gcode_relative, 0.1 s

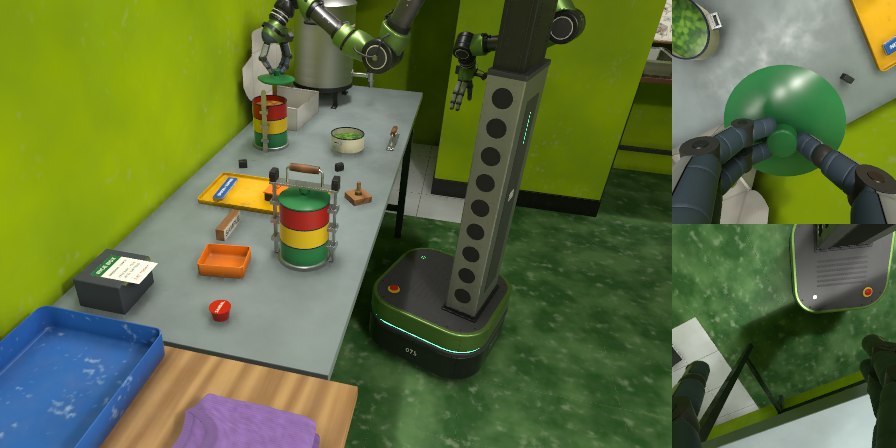R 147 -293 913, 0 0 -100, 0 100 0, 126, tips 0 -75 146, 12 74 147, -12 74 147. L 565 331 1091, 0 0 -100, 30 95 0, 15, tips 0 17 144, 12 -15 146, -12 -15 146. Base. Camera -547 1665 1566, 46 -72 -52, -83 -56 3

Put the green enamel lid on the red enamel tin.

T2 G91 G1 X12.4 Y-7.5 Z-5.4 A0.0 B0.0 C0.0 S0.6
